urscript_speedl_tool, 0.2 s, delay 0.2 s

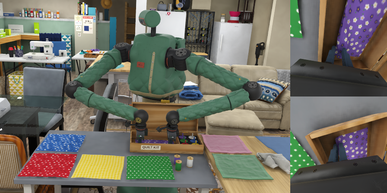R 2 801 1686, -1 97 24, -2 -24 97, 6. L 194 801 1691, -1 97 24, -3 -24 97, 21. Base. Camera 836, 1 28 96, 100 -5 0

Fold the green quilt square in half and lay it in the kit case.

speedl(in_tool([-0.002, 0.002, -0.013, 0.00, 0.00, 0.00]), a=5) # right
rq_move(200) # right
speedl(in_tool([0.003, -0.002, -0.012, 0.04, 0.01, 0.00]), a=5) # left
rq_move(199) # left
set_base([0.000, 0.000, 0.00])
